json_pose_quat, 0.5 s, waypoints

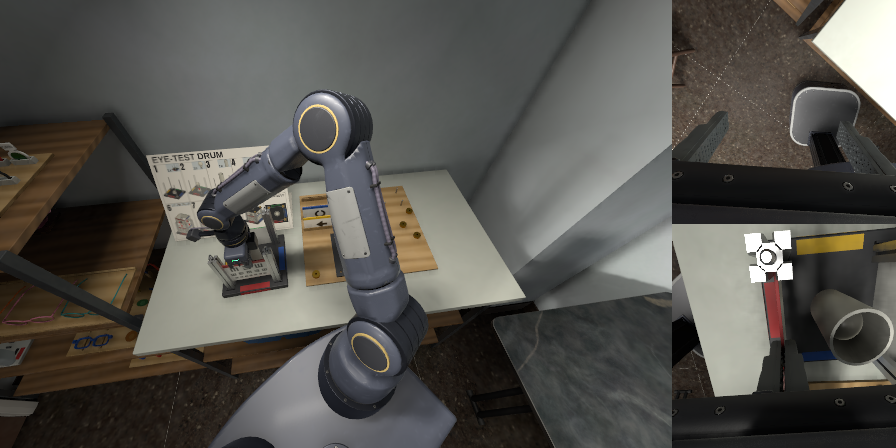R 451 -105 979, 0 0 -100, 85 -52 0, 2. L 424 331 1173, 0 0 -100, 0 -100 0, 110. Base. Head -42 52. Camera 29 -50 1601, 45 -41 -79, -67 -74 0
{"right": {"position": [0.451, -0.105, 0.979], "rotation": [0.002, -0.872, -0.490, 0.001], "gripper": 0.002}, "left": {"position": [0.424, 0.331, 1.173], "rotation": [0.000, 1.000, 0.000, -0.001], "gripper": 0.110}, "base": [0.000, 0.000, 0.000], "head": [-0.736, 0.907]}

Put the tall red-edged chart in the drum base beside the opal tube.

{"right": {"position": [0.450, -0.105, 0.945], "rotation": [0.002, -0.872, -0.490, 0.000], "gripper": 0.000}, "left": {"position": [0.423, 0.331, 1.173]}}
